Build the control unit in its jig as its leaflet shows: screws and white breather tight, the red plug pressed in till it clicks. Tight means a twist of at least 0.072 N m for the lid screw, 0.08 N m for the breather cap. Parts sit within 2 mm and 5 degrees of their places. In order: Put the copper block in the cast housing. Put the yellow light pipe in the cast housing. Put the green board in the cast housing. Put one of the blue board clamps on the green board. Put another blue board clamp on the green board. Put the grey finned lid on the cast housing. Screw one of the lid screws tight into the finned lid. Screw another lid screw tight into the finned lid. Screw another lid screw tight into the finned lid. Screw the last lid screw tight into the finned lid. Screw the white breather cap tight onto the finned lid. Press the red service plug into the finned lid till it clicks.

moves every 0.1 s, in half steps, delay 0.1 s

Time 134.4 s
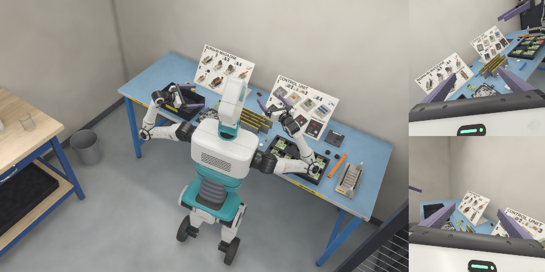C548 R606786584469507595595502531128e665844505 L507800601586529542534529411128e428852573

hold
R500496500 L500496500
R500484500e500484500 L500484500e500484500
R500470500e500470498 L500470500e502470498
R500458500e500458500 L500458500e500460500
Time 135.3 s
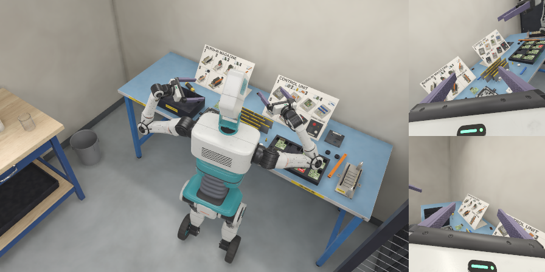C548 R606773584469507595595502531128e665832506 L507787601586529542534529411128e427840574

R500460500e500460500 L500460500e500460500
R500460500e500460500 L500460500e500460500
R500460500e500462500 L500460500e500462500
R500462500e500462500 L500462500e500462500
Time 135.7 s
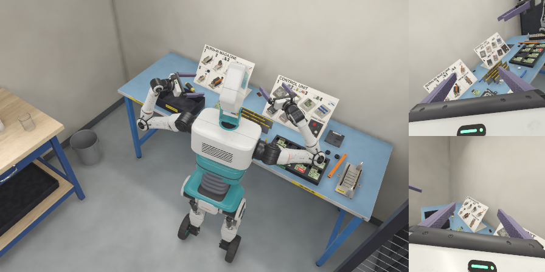C548 R606762584469507595595502531128e665821506 L507777601586529542534529411128e427829574

R500464500e500464500 L500464500e502464500
R500468500e499470496 L500468500e505470497
R500480500e495482491 L500480500e507484495
hold
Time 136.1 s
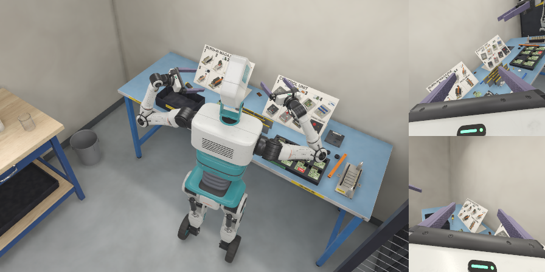C548 R606756584469507595595502531128e665815506 L507770601586529542534529411128e427823573

hold
hold
hold
hold
R524512516492506499460 L488506524493490507500
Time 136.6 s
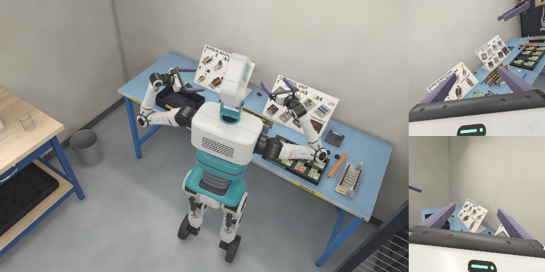C548 R606756584469507595595502531128e665814505 L507770601586529542534529411128e428823573

R549526535485510495460 L475516552485478514500
R569536546479514494460 L471524572479470519500
R583544549475518494500 L475530583474464520500
R592548540473520493460 L492532584472462520500
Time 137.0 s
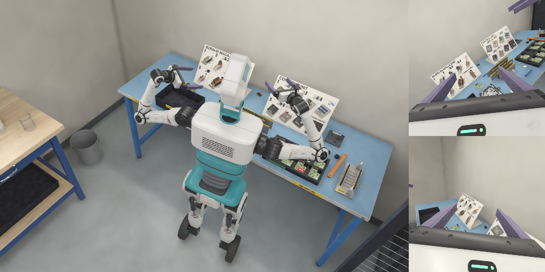C548 R616761591476518595597503524109e666812504 L502773611576541550544524413128e424815573

R596552523473520493460 L511532579471464517500
R595554492472520495460 L530530564471466513500
R587554464470520497500 L544528548474468510500
R573558444472518497500 L553524532475470506500
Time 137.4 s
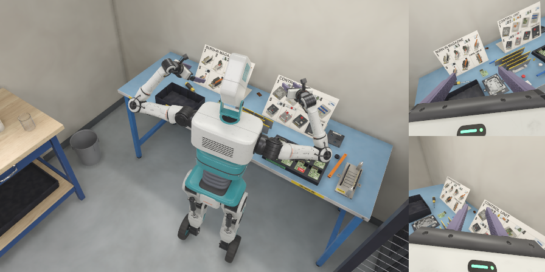C548 R636772595491538592600502509046e668808498 L504780628555562556564512424128e418794575

R556568435472518499500e505496434 L555520522475470504500
R541584440472520499500e500502441 L548516514479476502500
R531598453470520499500e499504449 L539512509484484501500
R522606465469518501500e494506462 L522506504492492499500
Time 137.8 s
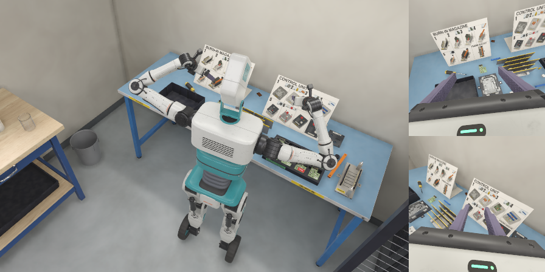C548 R649787582503557582600502495046e670806484 L515785634540575553578503438128e423767580

R517608474471518503500e494510475
R512608480471520503500 L500500498500500500500
R509606483473518505500
R504588490477514504500
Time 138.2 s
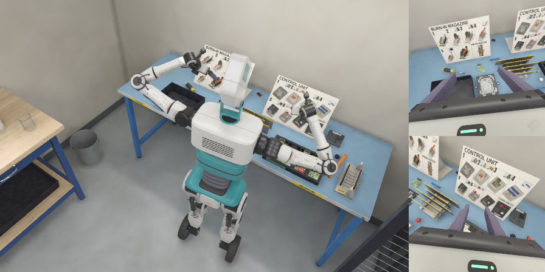C548 R653812576513574566598500480046e669809478 L518786634538577552581500441128e425762581

R501566492483512503500 L500500500
R501532496491506503500
R500510498
R500502500
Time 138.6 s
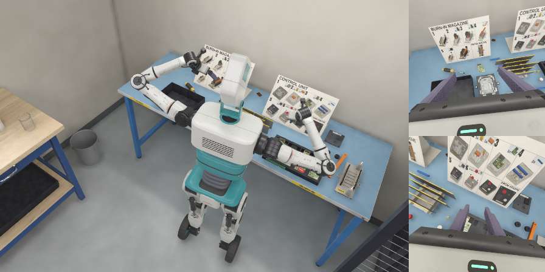C548 R654826575516582555596500472046e668811479 L518786634538577552581500441128e425762581

hold
hold
B500500504
B501500511
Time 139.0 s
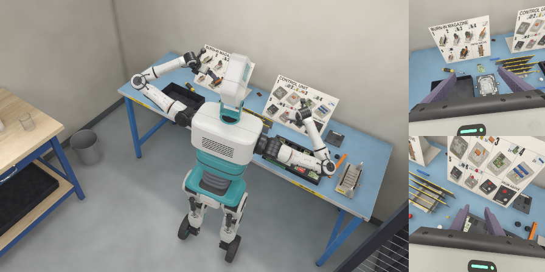C548 R654826575516582555596500472046e668811479 L518786634538577552581500441128e425762581

B501500519
B502500526
L498500500 B502500533
R500498502 B503500540
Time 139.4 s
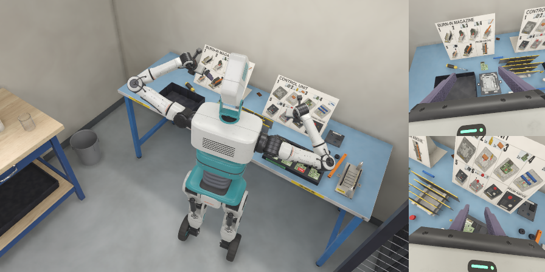C548 R649826583512582556598500479046e669811486 L510786633534577554584500446128e421762576

B503500546
R498500502 B503500552
L498500500 B504500558
L498500500500498500500 B504500564
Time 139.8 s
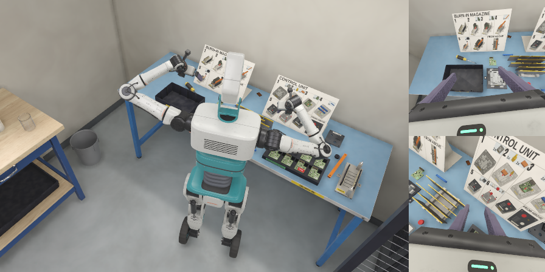C548 R636826600503582557600500494046e670811507 L491786629526577559591500459128e413762560

B504501568
B505501572
L498500498 B505500575
B505500578
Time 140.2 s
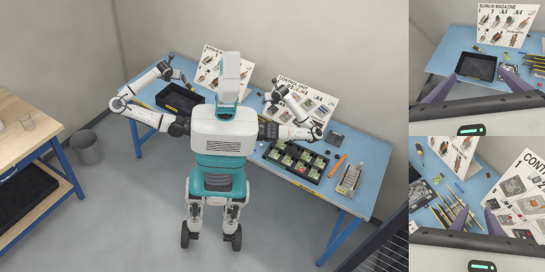C548 R613826622491582557599500515046e667811537 L465786618512577563598500481128e404762535

R500500500 B505500580
B506501581
B506501581
B505500581
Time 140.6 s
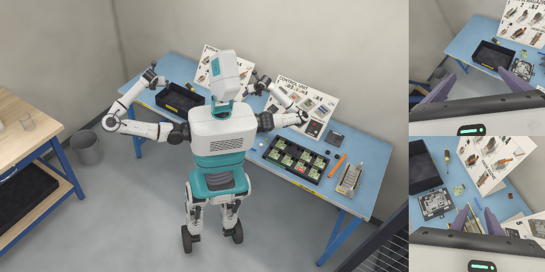C548 R582826640477582553592500539046e655811570 L439786599496577564600500505128e401762504

B505500580
B505500579
B505501577
B505501574
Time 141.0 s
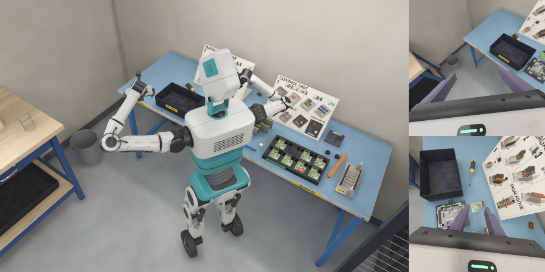C548 R548826649465582545580500560046e636811600 L419786575481577561595500530128e405762473

B504500569
B504500565
B504500561
L500500502500500500500 B504500555
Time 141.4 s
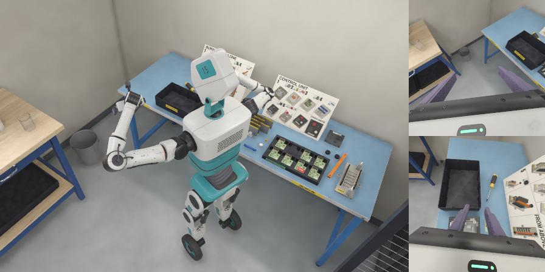C548 R518826650456582537565500576046e613811621 L407786551468577556587500549128e416762447

B503500549
R502500500 B503500543
B502500536
B502500529
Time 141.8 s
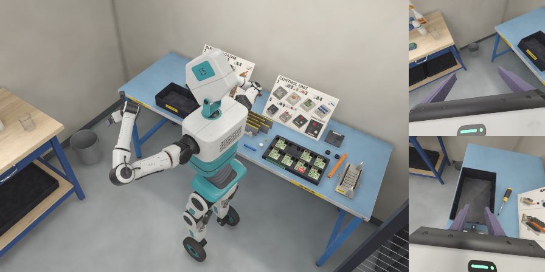C548 R497826647452582530553500585046e594811633 L402786533460576551579500561128e426762430

B502500522
R502500500 L500500502 B501500515
B500500507
R502498500
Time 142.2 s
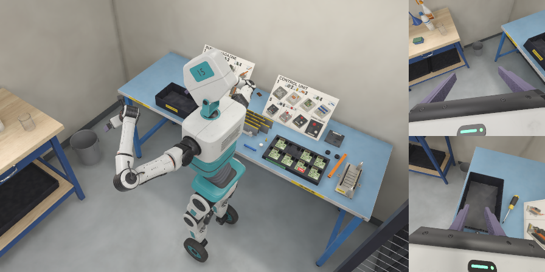C548 R488826645450582527548500588046e585811637 L401786526457577548575500566128e432762423

hold
hold
hold
hold
R502468502
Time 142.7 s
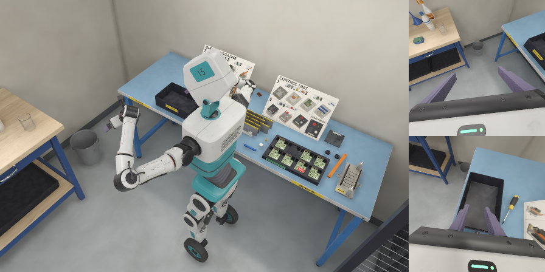C548 R489826645450582527548500588046e585811638 L401786526457577548575500566128e432762423

R503432505
R509408508e484442524
R520398516e504412521
R534396528e520416512
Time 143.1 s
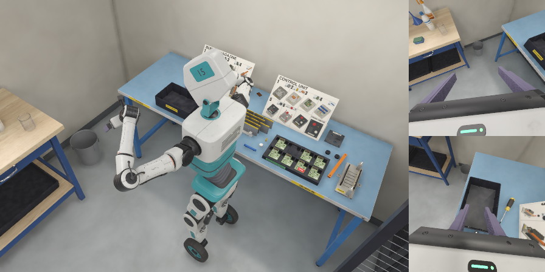C548 R490810647450582528548500588046e582799642 L401786526457577548575500566128e432762423

R544404540e524434502
R556420552e536458494
R568436563
R577454568
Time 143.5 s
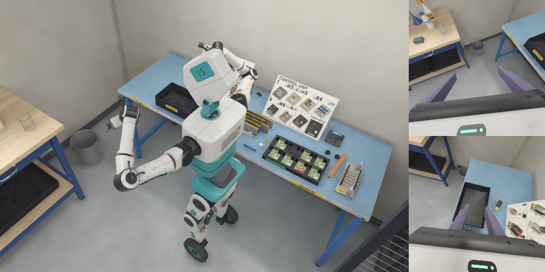C548 R501791656449582527548501588046e589788641 L401786525457577548575500566128e432762423

R583472573
R584486576
R587496574
R592500569
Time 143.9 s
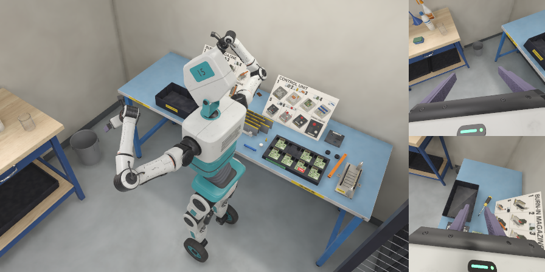C548 R520785672449582527548501588046e605783633 L401786526457577548575500566128e432762423

R596498565
R599498560500504498500
R602500554499506494500
R608502547495508491500
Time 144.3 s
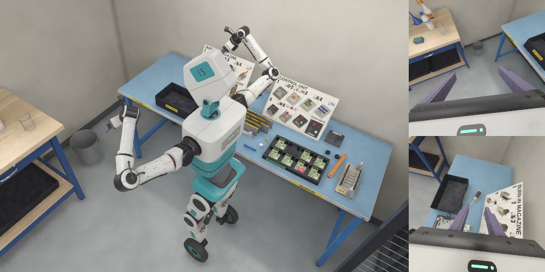C548 R538785685450582527549501587046e615775624 L401786525457577548575500566128e432762423

R613504540494512489500
R614504532492514486500e503492494
R616504524493516484500e506478489
R617506518492516486500e515454470
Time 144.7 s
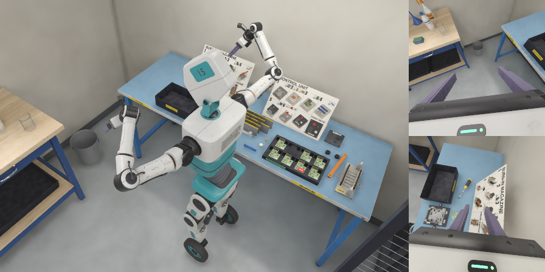C548 R563785694458587527555501583046e617772622 L401786525457577548575500566128e432762423

R620504513492514486500e511452471
R618512508492514486500
R613526505490514486500
R607546504490514488500
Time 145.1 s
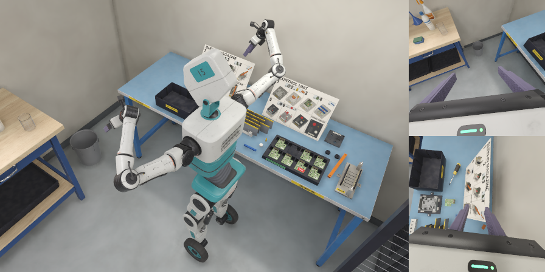C548 R589787697469592525564501577046e619764616 L401786525457577548575500566128e432762423

R597564503490514488500
R583582502490514488500
R569594502490514486500
R553602501490514488500
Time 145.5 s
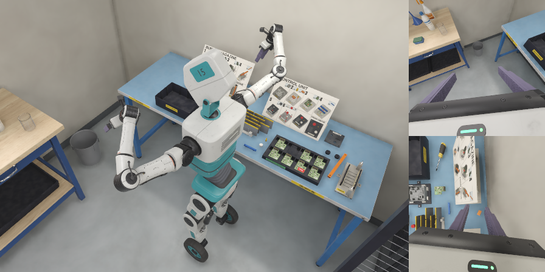C548 R613803698480596520572501569046e622767614 L401786525457577548575500566128e432762423

R541608499488514490500
R531612499488514490500
R523614498490514490500
R517614497490514490500
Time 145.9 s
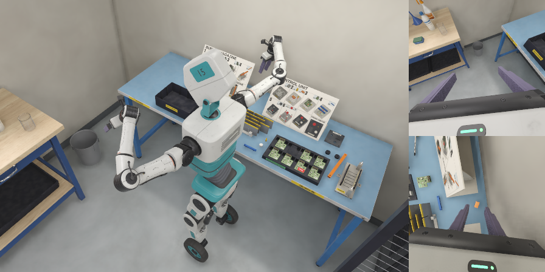C548 R621824698488598514579501562046e622771615 L401786525458577548575500566128e432762423

R513614498490514490500
R507614497488514490500
R505610497487512492500
R503592496491510494500
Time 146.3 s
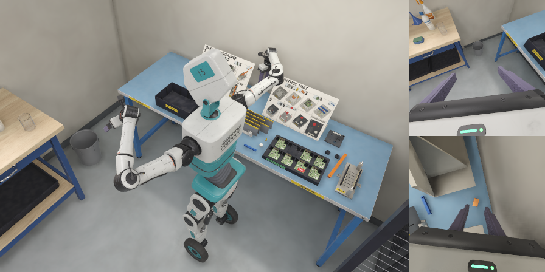C548 R624850697496600505585500553046e620775619 L401786525457577548575500566128e432762423

R502566498495508495500
R502534498496504497500
R500510500
hold
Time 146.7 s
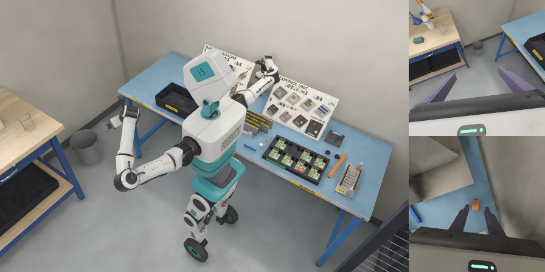C548 R624865696500600500588500548046e616779624 L401786526457577548575500566128e432762423

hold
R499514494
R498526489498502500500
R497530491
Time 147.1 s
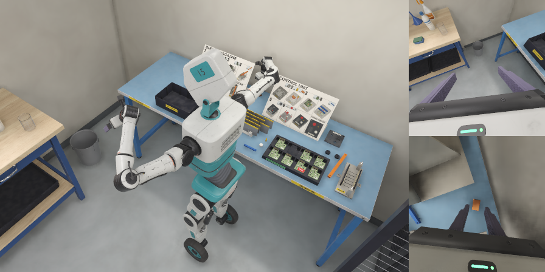C548 R624868696500600500588500548046e616779624 L401786526457577548575500566128e432762423

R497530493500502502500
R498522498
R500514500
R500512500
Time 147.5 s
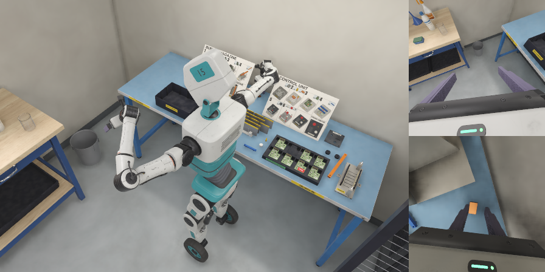C548 R624873695500600500589500546046e615780624 L401786526457577548575500566128e432762423

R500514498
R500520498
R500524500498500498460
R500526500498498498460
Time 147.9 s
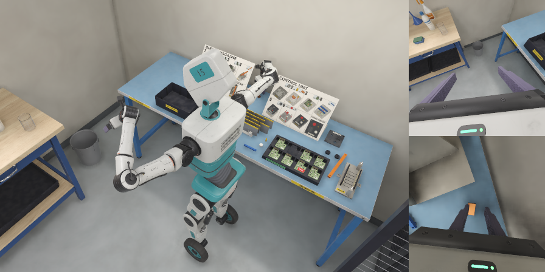C548 R624873695499600500589501546046e615780625 L400786525457577548575500566128e432762423

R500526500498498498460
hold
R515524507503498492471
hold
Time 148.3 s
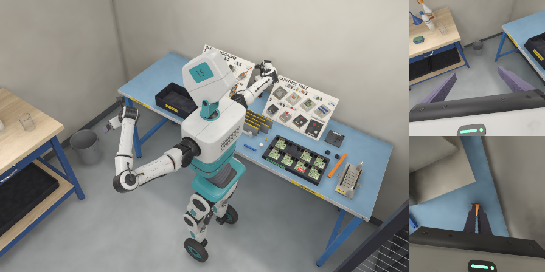C548 R623873694499600500589501546004e614781625 L400786525458577548575500566128e432762423

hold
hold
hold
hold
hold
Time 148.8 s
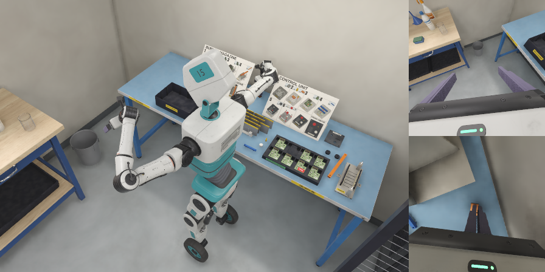C548 R623873694499600500589501546004e615781625 L400786525458577548575500566128e432762423

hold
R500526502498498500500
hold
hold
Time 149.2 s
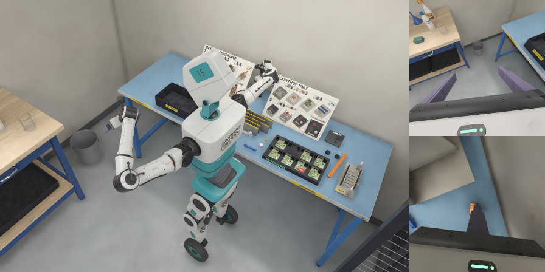C548 R624873694500600500589500546000e614781625 L400786525458576548575500566128e432762423

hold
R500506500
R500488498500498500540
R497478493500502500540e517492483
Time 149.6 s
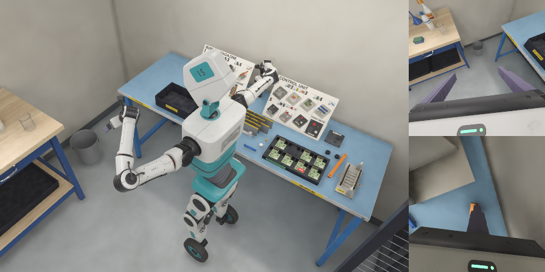C548 R624873694500600499589501546000e615780625 L401786526457577548575500566128e432762423

R496474485500504500540
R495482483500502500540
R496488485500502500527
R497494491500500500500
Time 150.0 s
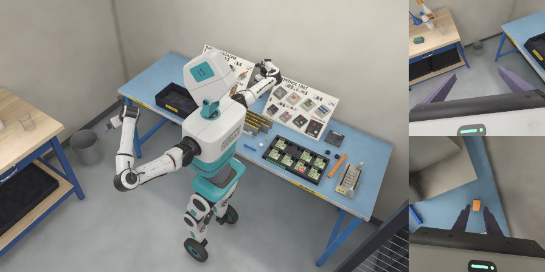C548 R623869691500600500589500545046e619778621 L401786525457577548575500566128e432762423

hold
hold
hold
R500508502
R500516502500498500500
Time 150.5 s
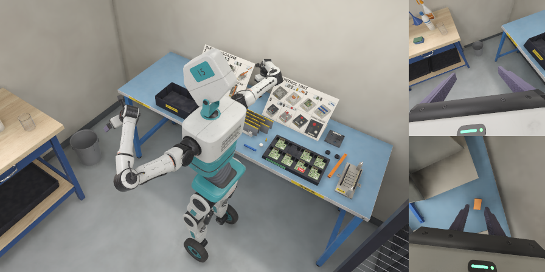C548 R623868691500600500589500545046e620777620 L401786526457577548575500566128e432762423

R500520502500496500500
R500518502
R500514500500498500500
R502514498
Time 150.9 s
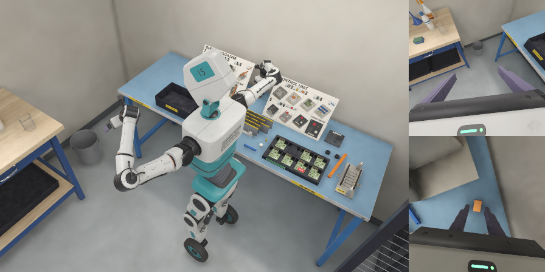C548 R623872691500600500589500546046e618778621 L401786526457577548575500566128e432762423

R500514500
R500514502
R500514500
R500512500
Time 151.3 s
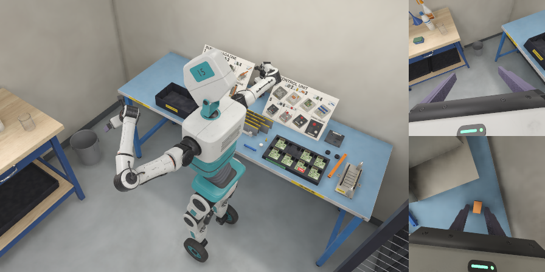C548 R623875691500600500588500547046e618779622 L401786526457577548575500566128e432762423

hold
R500508500
R500508500500500500460
R500508500500500500460
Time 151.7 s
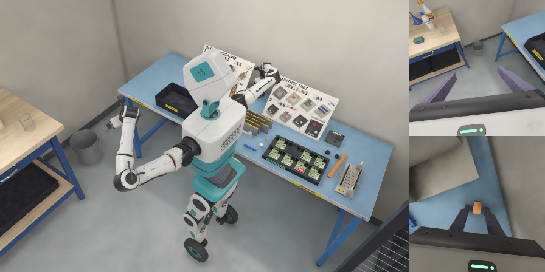C548 R623875691500600500588500547046e617779622 L401786525457577548575500566128e432762423

R500508500498500500460
R500508500500500500462
R500508500500500500500
hold
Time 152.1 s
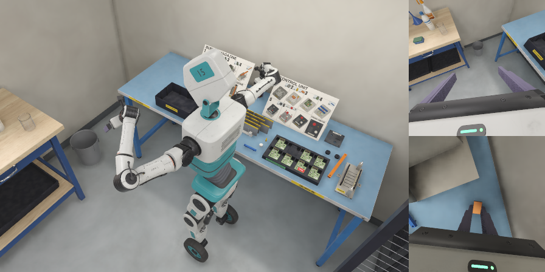C548 R623875691500600500588500547023e618779622 L401786525457577548575500566128e432762423

hold
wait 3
R509492497
R519470493
R535440484
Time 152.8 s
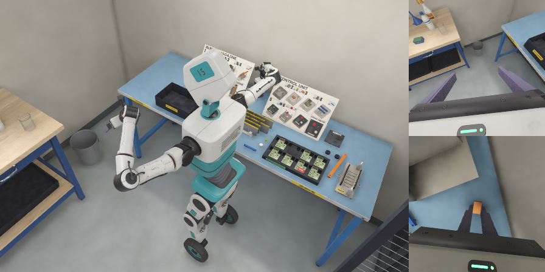C548 R624874691500600500588500547023e618779622 L401786526457577548575500566128e432762423

R543416475
R521402475
R487398480
R453408478e516468466
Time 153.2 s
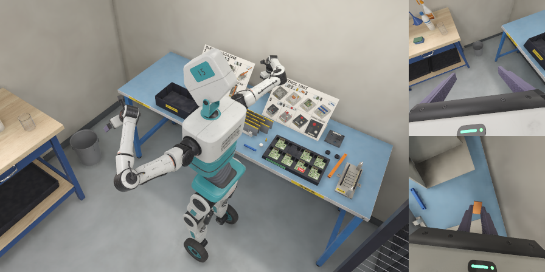C548 R629855686500600500588500547023e623772614 L401786525457577548575500566128e432762423

R428424473e514474468
R410444468e508476475
R398460466e503478484
R392474467e501490492
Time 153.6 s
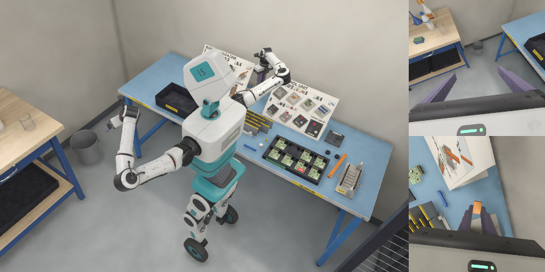C548 R613839680501600501588499547023e626765607 L401786525457577548575500566128e432762423

R390484467499500504500
R388490466503494507500
R388492468509488508500
R385492470512486510500
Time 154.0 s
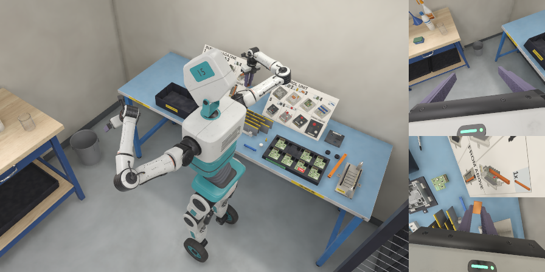C548 R589836673499600503587500550023e626763605 L401786526457577548575500566128e432762423

R385492470514484513500
R385490470516482513500
R383490470516482515500e495518515
R383490470514482515500
